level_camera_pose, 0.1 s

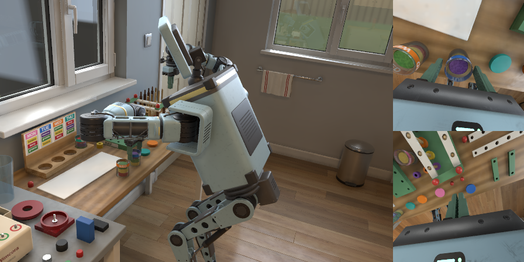R -102 577 1989, 0 100 0, 53 0 85, 3. L -224 775 1494, 0 100 1, 37 -1 93, 73. Base. Camera 832, 3 39 92, 100 -9 0
R475644747500600500553500585003 L444694624500600501537499593073 B500500500

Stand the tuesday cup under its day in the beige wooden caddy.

R475644747500600500553500585006 L444694623500600501537499593053
